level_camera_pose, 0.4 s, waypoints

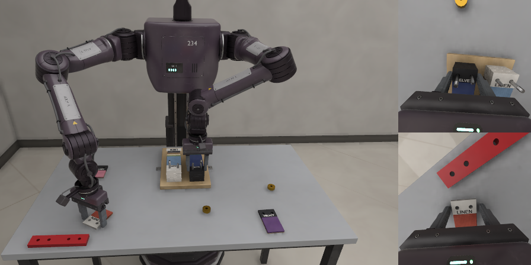R -328 699 690, 1 100 0, -91 1 42, 70. L 9 640 917, 0 100 0, -100 0 -9, 57. Base. Camera 1553, 1 47 88, 100 -3 0
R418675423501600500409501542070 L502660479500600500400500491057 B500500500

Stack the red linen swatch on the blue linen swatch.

R418675423500600500409500541048 L502660479500600500400500491070
